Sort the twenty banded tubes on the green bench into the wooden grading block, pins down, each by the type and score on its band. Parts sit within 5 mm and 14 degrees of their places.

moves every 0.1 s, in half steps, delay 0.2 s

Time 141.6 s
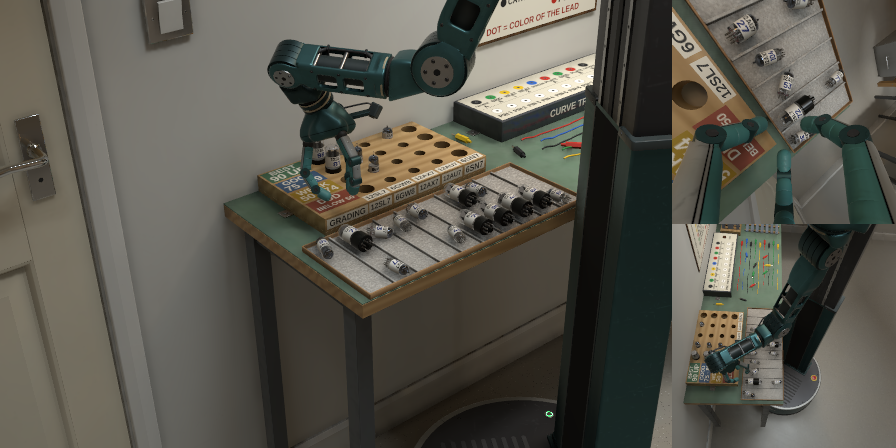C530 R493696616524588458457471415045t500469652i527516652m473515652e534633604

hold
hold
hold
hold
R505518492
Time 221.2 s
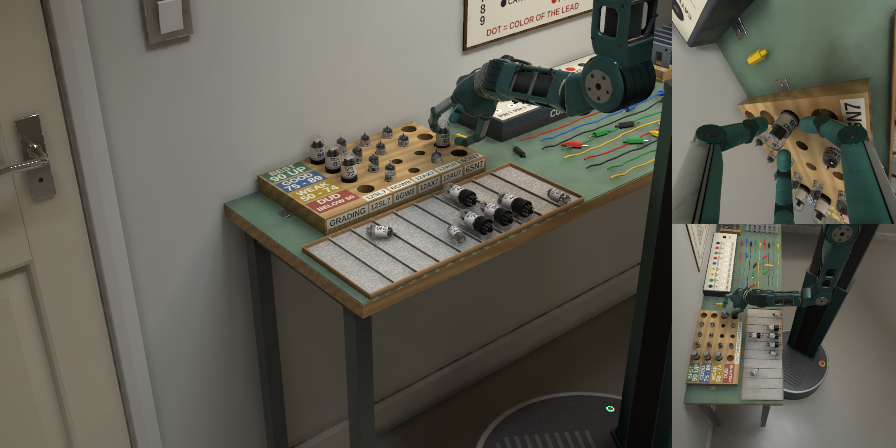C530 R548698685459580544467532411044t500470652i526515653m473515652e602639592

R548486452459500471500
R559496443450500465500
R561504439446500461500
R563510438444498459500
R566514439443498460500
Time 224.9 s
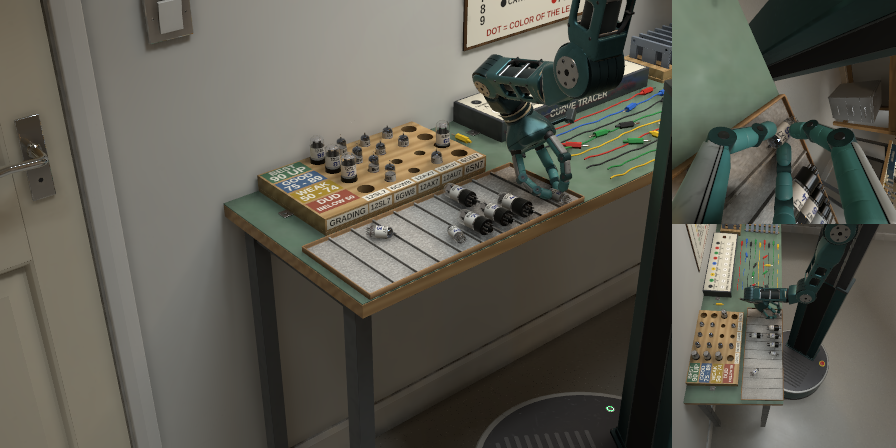C530 R593711640536572440460454421019t500481651i514508650m484509651e594639606

R438422521533504501500
R401444534550506502500t500502499
R382464541559506509500t500503499i499500500m504498499
R375480545562504516500t500504499i498499499m504498498
R376490547560504525500m505497498
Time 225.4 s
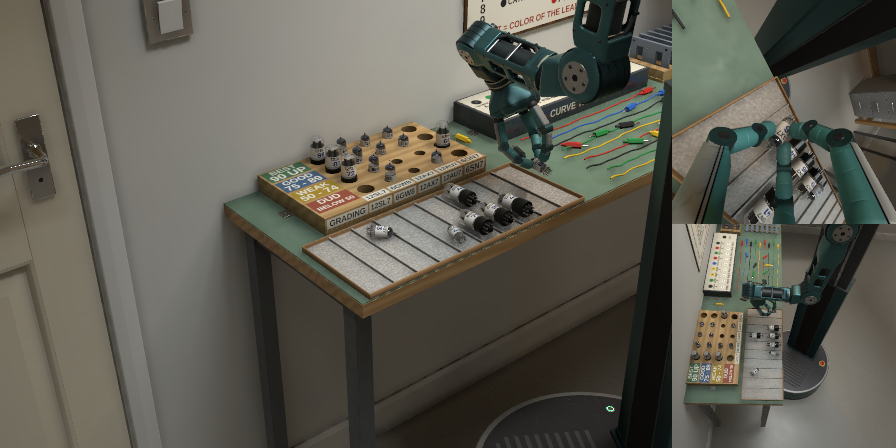C530 R581695645534584458459473413019t500480652i514508651m484509652e595639602

R379494548559502532500t500505498i497498499m506497497
R380498550556498538500
R380500550552496543500
R383504550546494549500
R389510549543492551500
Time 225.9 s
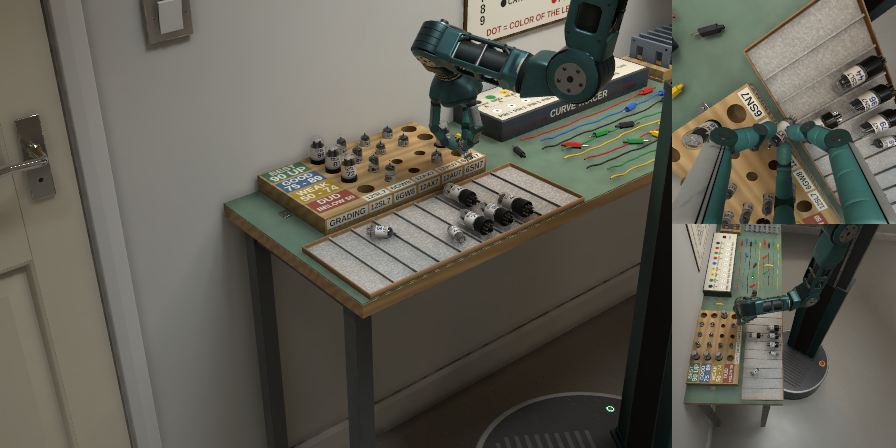C530 R551693657514599504458510410016t500481652i511506650m485509652e590638602

R416520539531492540500
R446524526518494526500
R474520511509496515500
R492514502
R502508499t500504499i501501500m505498498
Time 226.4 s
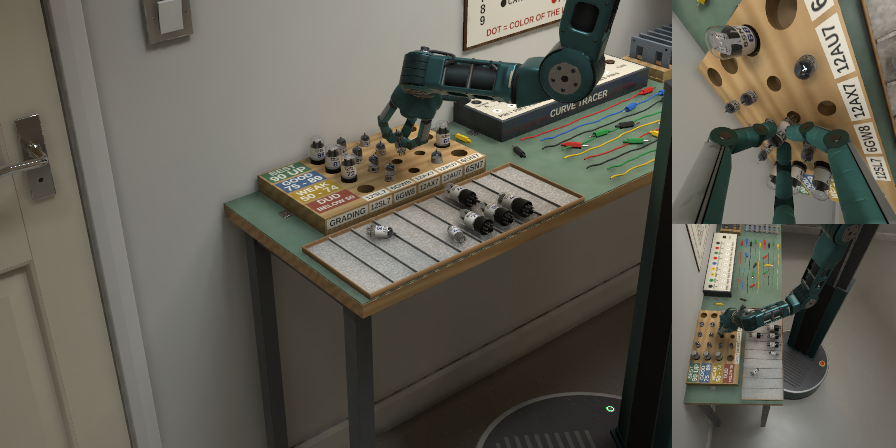C530 R521696670474589539456525414015t500482652i510506649m485509652e587638603

Rt500502499i503502501m503499499
hold
hold
R502508499498500501500
R505516497
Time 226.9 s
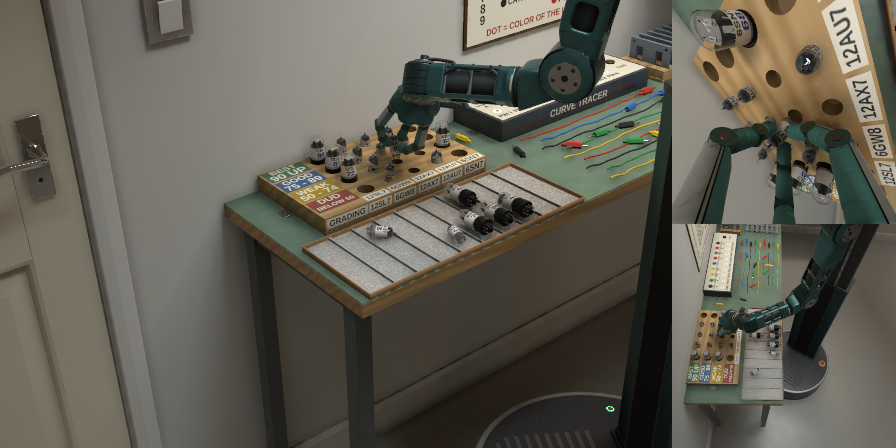C530 R520698670471587540456525414017t500481652i512507650m484509652e587638603

R503516498498498501500
R500512500
R499508503
R498504504
R498504501
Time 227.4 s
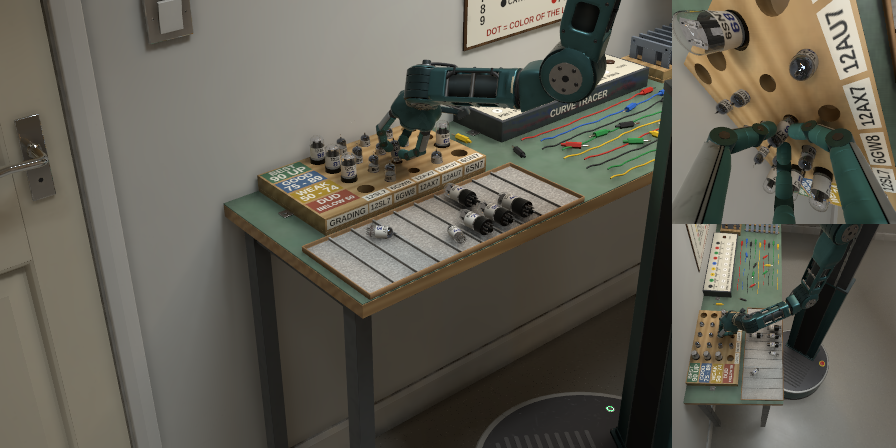C530 R521701670470587538456523413018t500481652i513507650m484509652e587638603

R499506498499502498500
R499506498484502489500
R498506501471500480500
R498506504475498482500
R499508503483500487500
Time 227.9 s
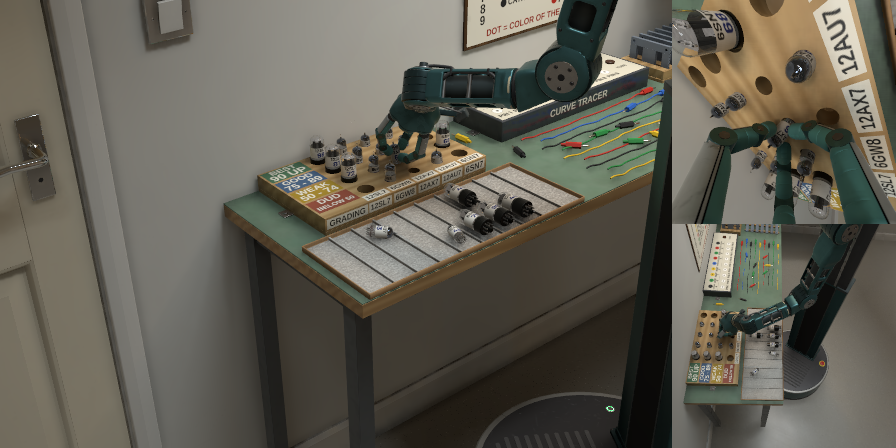C530 R521702670474590535456521413018t500481652i513507650m484509652e585638604

R501506502485500490500
R500508500485500490500
R499508503490500492500
R495504508i499499500m504498498
R495502508t500503499m505498498
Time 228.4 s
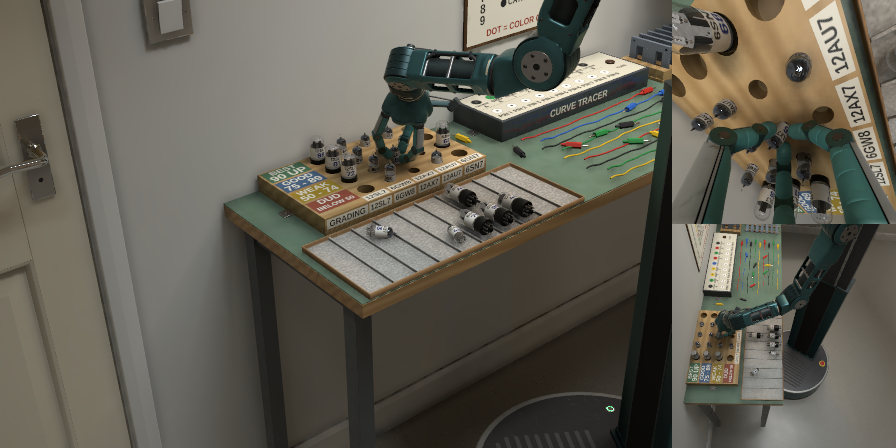C530 R521704670485597518459510410018t500481652i513507650m484509652e577635610

Rt500504499i498499499m505498498
R498502501i498499499m506497498
R502500496t500505499i498499499m506497498
R506500491m506497498
R507502489t500505498
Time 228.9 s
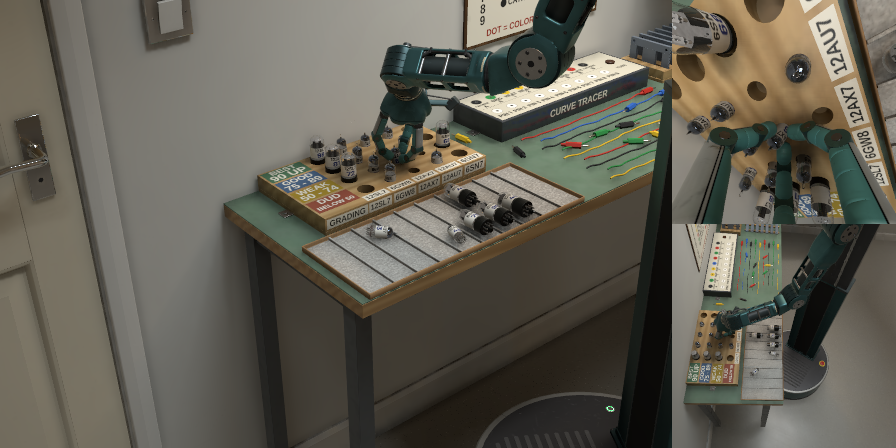C530 R521704670487598516459510409016t500481652i511507650m485509651e576635611

R506500491t500503498i502501501m504498498
R502498496t500502499m503499499
hold
hold
Rt500502499m503499499
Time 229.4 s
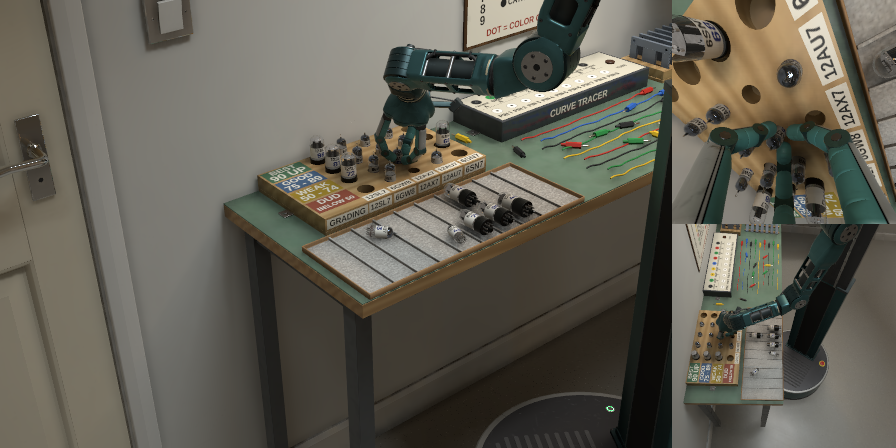C530 R522704668487598517459510409017t500481652i511507650m485509652e578635609

Rt500501500m501500500
Rt500499500m499500500
Ri501501500m499501500
Rt500498500i502501500m498501500
Rt500497500i503502500m498501500
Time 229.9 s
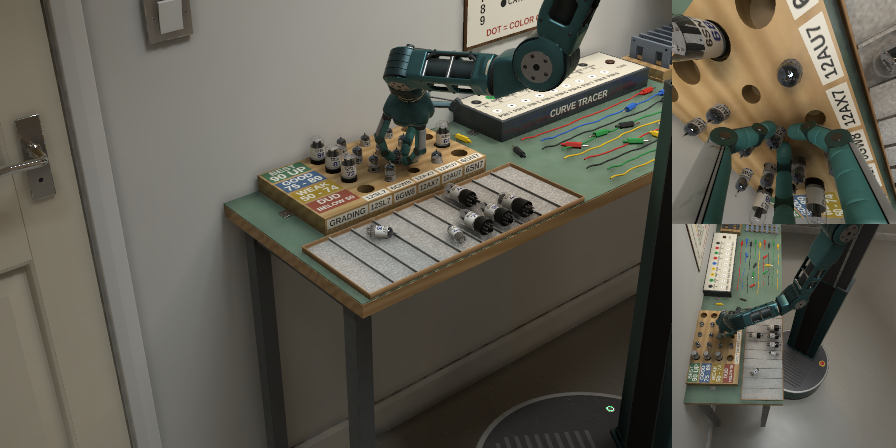C530 R522704668487598517459510409018t500480652i512507650m484509652e578635609

Rt500496500i504503501m497502500
Ri506503501m497502500
Ri506503501
Ri504503501m498501500
R500498500
